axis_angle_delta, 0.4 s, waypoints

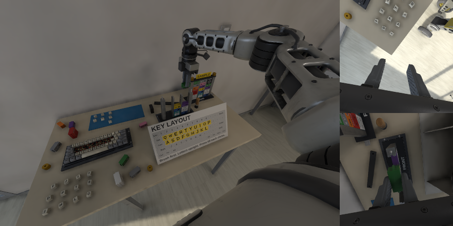R 571 -342 240, 1 0 -100, -100 2 -1, 21. L 300 380 259, 0 0 -100, -94 -35 0, 44. Base. Head -25 45. Camera 114 -34 557, 64 -30 -71, -42 -91 0

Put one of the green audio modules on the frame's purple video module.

right position: 0.5 -0.9 -4.6; rotation: -0.13 0.19 -0.97 1.3; gripper: 0.0
left position: 0.0 0.0 0.0
base: 0.0 0.0 0.0
head: 0.1 0.0
